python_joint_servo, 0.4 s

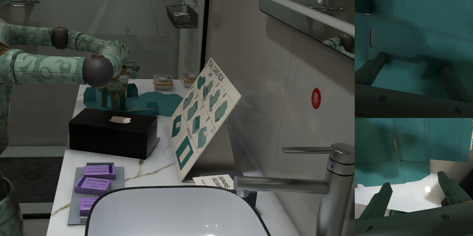R joints 109 42 -96 111 125 -99 96, 489 -153 61, -2 8 -100, 6 -100 -8, 80. L joints 98 10 -88 70 117 -106 92, 591 30 15, 1 0 -100, -3 -100 0, 95. Torso joints 197. Base. Camera -17 -1657 658, 43 82 -37, 89 -45 5
right.servo_j([1.900, 0.726, -1.670, 1.936, 2.178, -1.728, 1.673])
right.gripper.move(0.080)
left.servo_j([1.710, 0.169, -1.543, 1.222, 2.038, -1.858, 1.614])
left.gripper.move(0.095)
torso.move(0.197)
base.move(0.000, 0.000, 0.000)

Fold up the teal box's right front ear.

right.servo_j([1.789, 0.707, -1.688, 1.909, 2.047, -1.657, 1.624])
left.servo_j([1.692, 0.161, -1.551, 1.205, 2.022, -1.850, 1.602])
left.gripper.move(0.096)
